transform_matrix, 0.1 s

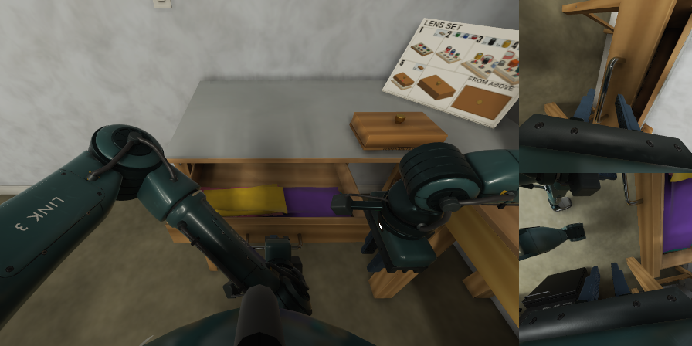R 305 -200 900, 5 -1 -100, 100 0 5, 22. L 378 -34 796, 77 0 -64, 64 0 77, 37. Base. Head 0 43. Camera 112 0 1285, 73 0 -68, 0 -100 0
right matrix: -0.004 0.999 0.046 0.305 1.000 0.004 -0.010 -0.200 -0.010 0.046 -0.999 0.900; gripper: 0.022
left matrix: -0.004 0.644 0.765 0.378 1.000 0.001 0.005 -0.034 0.003 0.765 -0.644 0.796; gripper: 0.037
base: 0.000 0.000 0.000
head: 0.000 0.751

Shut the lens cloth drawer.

left matrix: -0.004 0.645 0.764 0.379 1.000 0.000 0.005 -0.033 0.003 0.764 -0.645 0.795
